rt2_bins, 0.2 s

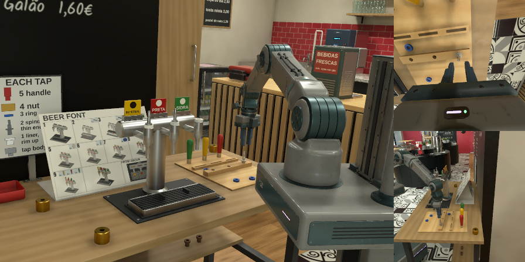R 49 -676 119, 0 0 -100, -86 -50 0, 26. Base. Camera 531 971 581, -15 -96 -24, -99 14 6

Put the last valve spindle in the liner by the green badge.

0 128 128 118 130 127 126 195 128 128 128
